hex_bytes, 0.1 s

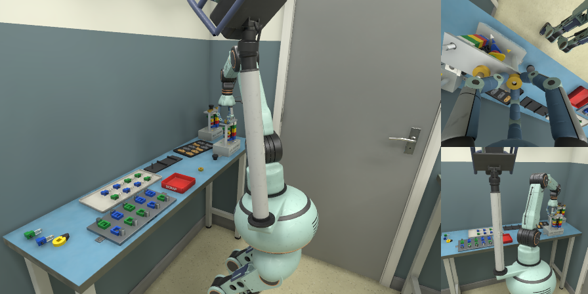R 44 385 1415, 0 100 0, -44 0 -90, 21, tips 0 -19 146, 16 10 146, -15 10 146. Base. Camera 597, 1 36 93, 100 -3 0

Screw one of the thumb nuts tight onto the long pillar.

8067F8801801801AD6F4580080E7FF7EE7F57FF8087E6806800800800
